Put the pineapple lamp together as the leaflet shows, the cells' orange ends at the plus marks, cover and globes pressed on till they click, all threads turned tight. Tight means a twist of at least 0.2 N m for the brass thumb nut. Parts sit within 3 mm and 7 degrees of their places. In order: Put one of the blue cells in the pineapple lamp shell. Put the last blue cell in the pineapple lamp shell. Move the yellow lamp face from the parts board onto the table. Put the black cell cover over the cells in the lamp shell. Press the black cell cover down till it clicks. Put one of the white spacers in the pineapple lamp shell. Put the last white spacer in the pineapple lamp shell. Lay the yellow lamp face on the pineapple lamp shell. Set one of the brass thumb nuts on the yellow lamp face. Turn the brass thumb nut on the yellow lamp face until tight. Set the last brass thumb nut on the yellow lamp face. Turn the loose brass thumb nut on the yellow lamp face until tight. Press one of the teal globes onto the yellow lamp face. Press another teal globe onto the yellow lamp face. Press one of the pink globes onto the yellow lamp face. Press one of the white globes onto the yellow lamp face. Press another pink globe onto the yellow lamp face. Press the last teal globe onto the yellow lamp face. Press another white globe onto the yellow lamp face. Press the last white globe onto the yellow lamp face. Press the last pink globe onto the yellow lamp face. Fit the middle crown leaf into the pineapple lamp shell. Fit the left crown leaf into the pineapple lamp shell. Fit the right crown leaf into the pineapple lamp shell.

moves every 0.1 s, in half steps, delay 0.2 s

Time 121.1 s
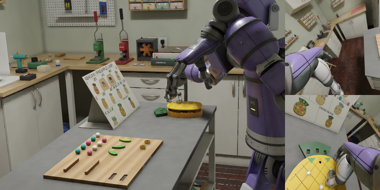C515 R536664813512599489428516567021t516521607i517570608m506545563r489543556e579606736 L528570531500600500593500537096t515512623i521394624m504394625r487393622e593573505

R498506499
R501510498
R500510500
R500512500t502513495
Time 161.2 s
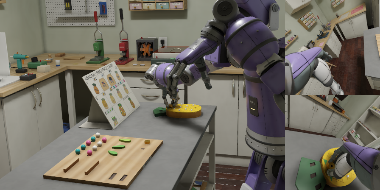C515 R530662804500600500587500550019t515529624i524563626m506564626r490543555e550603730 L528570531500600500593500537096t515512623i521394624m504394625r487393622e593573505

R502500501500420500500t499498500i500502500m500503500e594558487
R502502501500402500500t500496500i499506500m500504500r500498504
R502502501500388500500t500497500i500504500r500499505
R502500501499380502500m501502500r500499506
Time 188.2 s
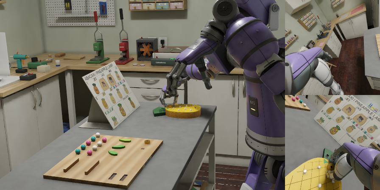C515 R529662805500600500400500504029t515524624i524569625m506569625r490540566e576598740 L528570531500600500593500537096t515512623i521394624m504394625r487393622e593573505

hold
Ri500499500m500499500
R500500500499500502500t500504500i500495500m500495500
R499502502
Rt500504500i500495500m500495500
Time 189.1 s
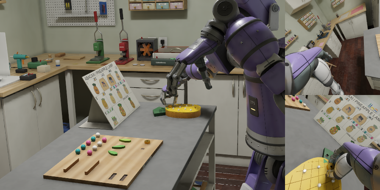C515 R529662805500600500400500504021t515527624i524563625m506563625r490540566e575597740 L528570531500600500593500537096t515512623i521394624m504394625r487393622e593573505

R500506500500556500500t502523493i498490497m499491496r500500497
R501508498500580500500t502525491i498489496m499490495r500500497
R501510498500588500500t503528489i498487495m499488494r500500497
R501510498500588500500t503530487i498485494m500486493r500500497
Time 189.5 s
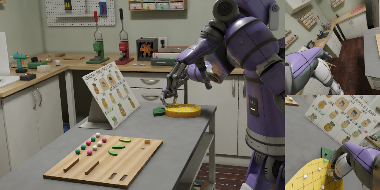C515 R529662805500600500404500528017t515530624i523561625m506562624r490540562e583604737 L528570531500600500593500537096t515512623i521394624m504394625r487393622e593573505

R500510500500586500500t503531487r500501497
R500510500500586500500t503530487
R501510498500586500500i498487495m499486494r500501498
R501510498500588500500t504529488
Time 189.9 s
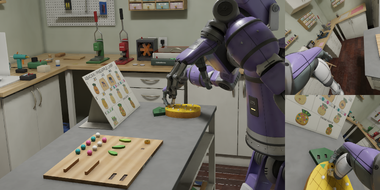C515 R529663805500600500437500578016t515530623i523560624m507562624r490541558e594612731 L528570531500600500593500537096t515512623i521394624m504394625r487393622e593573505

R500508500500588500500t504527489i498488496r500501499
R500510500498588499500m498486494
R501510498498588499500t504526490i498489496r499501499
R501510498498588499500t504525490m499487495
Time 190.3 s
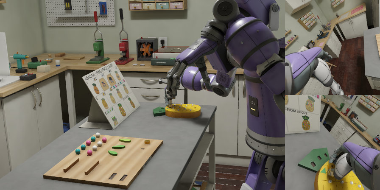C515 R529663805499600500494500600016t514531623i523561624m507563624r490542557e587617728 L528570531500600500593500537096t515512623i521394624m504394625r487393622e593573505

R501510498500588497500
R500510497500588497500
R498508499498588499500
R501508498498564499500
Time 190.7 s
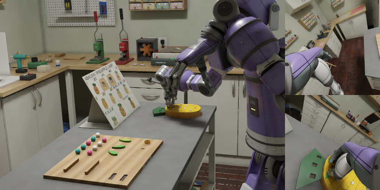C515 R529663805499600500545500589016t514531623i523561624m506563624r489543556e571617728 L528570531500600500593500537096t515512623i521394624m504394625r487393622e593573505

R502508497498530499500
hold
hold
R501504498498494499500t504523491i498490496m500488495
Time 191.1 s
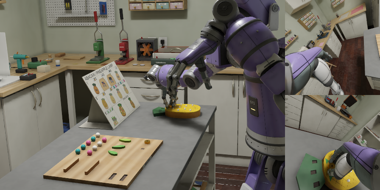C515 R529663805499600501579500561016t514531623i523560624m506563624r489543556e556608730 L528570531500600500593500537096t515512623i521394624m504394625r487393622e593573505

R501506498498482499500t502511497i499495499m500494498
R501508498497450500500t499500500i501500500m499500500
R502506497497420500500t499499500i500501500m500501500
R504504498497400500500t499498500i500501500m500502500
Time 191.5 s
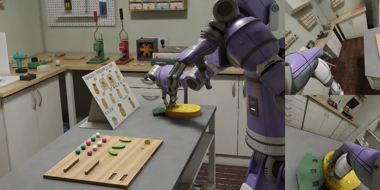C515 R529663805500600500573500568017t515530623i523561625m506563624r489543556e558609729 L528570531500600500593500537096t515512623i521394624m504394625r487393622e593573505

R504502498500396500500t499499500i499501500m500502500
R501502498499394502500t499497500i500502500m500504500
R502500497499396502500i500502499m500502500e592492506
R503500500499396502500
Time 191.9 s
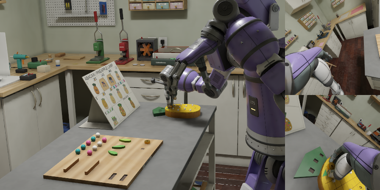C515 R529663805500600499512501599022t514528624i523564625m506566624r489543556e577619727 L528570531500600500593500537096t515512623i521394624m504394625r487393622e593573505

R503498500500394500500
R503496500500396503500
R503496500500398503500
R502496501500402503500
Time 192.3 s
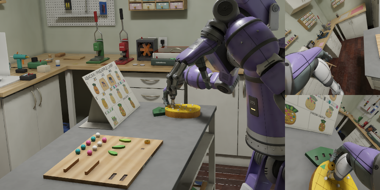C515 R529663804501600499443502582027t514525624i523567624m506567624r489543556e592615729 L528570531500600500593500537096t515512623i521394624m504394625r487393622e593573505

R502496501499404502500
R500496500499432502500
R498496499500466503500i500498501
hold
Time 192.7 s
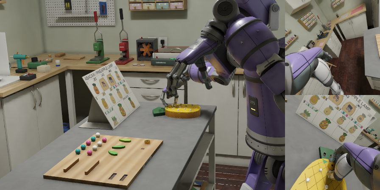C515 R530662804501600499404501528027t514525624i524567624m506568624r489543556e589606736 L528570531500600500593500537096t515512623i521394624m504394625r487393622e593573505

Ri500499500
Rt501500501i500500501m501502501r500498505
R499500502t501503501i500497501r501497510
R496500505501502498500t501504500i500496500r501498509
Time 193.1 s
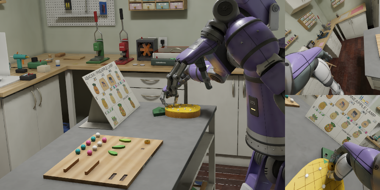C515 R529662804500600499402500521026t514525624i524565625m506568624r489543556e585604737 L528570531500600500593500537096t515512623i521394624m504394625r487393622e593573505

R496500505t501506500i500495500
Rt501505500i500499500
Rt501502499i500498499m500498499
R500504500t502516495i498491497m499492498r500500498
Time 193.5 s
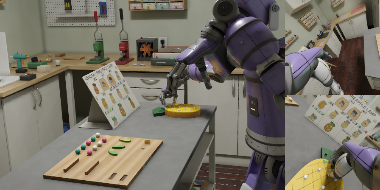C515 R529662805501600500402501522022t515529625i524563626m507569625r490540566e584603737 L528570531500600500593500537096t515512623i521394624m504394625r487393622e593573505

R499508502500524500500t503528489i497484494m499486495r500500497
R500508503501558498500t504534484i497481492m499485493r500500497
R502508501501580498500m500489495r500500497
R500500500500494500500t506534485i497481493m500487495r500500497
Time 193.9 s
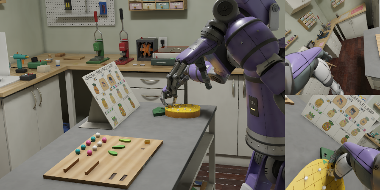C515 R529663805501600500404501527017t515531624i524561625m506563624r490540564e586604737 L528570531500600500593500537096t515512623i521394624m504394625r487393622e593573505

R499500502t508532486r500500497
Rm500485494r500500497
hold
Rt505533485m499488495r500501498
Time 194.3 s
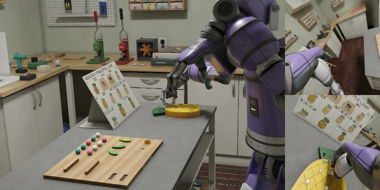C515 R529663805501600500407501536014t515532623i527560625m506563624r490540560e589606736 L528570531500600500593500537096t515512623i521394624m504394625r487393622e593573505

Rt504528488i494484493m499489495
R497500500500494500500t502512496i497494498m500495498
R497500500500488500500t501500500i501500500m501500500r500499501
R497500500499478502500t500499500i501501500m501501500
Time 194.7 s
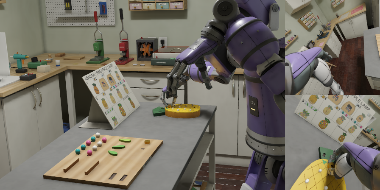C515 R529663805501600500407501536015t515532623i525560625m505563624r490541557e589605736 L528570531500600500593500537096t515512623i521394624m504394625r487393622e593573505

R497500500499468502500t500499500i501502500m501502500
R499498502500462500500t500499500i500502500m500503500
R499498502502460501500t500497500i501505500m500505500r500500501
R498498499500470503500t499495500i499507500m500505501r500500504
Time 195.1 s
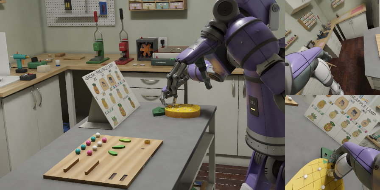C515 R529662805501600499402501518020t516528624i527562625m506565624r490540558e584603738 L528570531500600500593500537096t515512623i521394624m504394625r487393622e593573505

R498498499i498506500m500503501r500500505
Rm500500501r500500505
Ri498501500
Rt500501500i499499500r500500503
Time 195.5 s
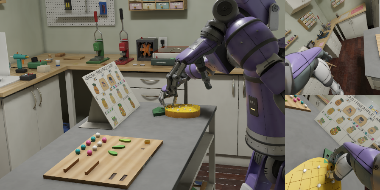C515 R528662805499600500400499502031t515524624i525569625m506570625r490540563e573595741 L528570531500600500593500537096t515512623i521394624m504394625r487393622e593573505

Rt500506500i499494500m500495500
R502500501500500497500t500510500m500495500
Rt500504500i500494500m500495500
R500498503501500498500t500497500i500495500m500495500
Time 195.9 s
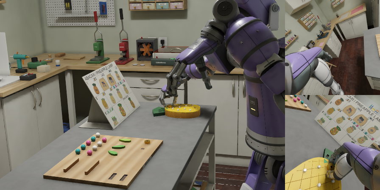C515 R528662805500600500400500502025t515526624i524566626m506567625r490540566e573595741 L528570531500600500593500537096t515512623i521394624m504394625r487393622e593573505

R499500502t501508498i499496499m500496499r500500499
R500504500t502524492i498491496m500491495r500500497
R502508501500518500500t504535486i497485494m499486493
R502510501500546500500t503532487i498485494m499487493r500500497
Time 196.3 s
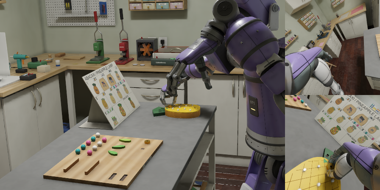C515 R529662805501600500400501502019t515528624i524562625m506562625r490540566e572594741 L528570531500600500593500537096t515512623i521394624m504394625r487393622e593573505

R503508500500566500500t503532486i498484494m499486493r500500497
R503508500500574500500t503531487r500500497
R501508498502558501500t505530488i497486495m500485494r500500497
R500506500502528501500t507528489i497487495m500486494r500500497
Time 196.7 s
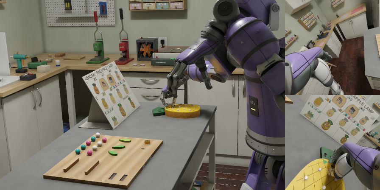C515 R529663805501600500404501528016t514531624i524561624m506563624r490540562e586603737 L528570531500600500593500537096t515512623i521394624m504394625r487393622e593573505

R502506501t509526490i497489496r500501497
Rt510524492i497490497m499487495
Rt510522492i497491497m499488495r500501498
R502508501500510500500t509521493i497491497m500489496r500501499
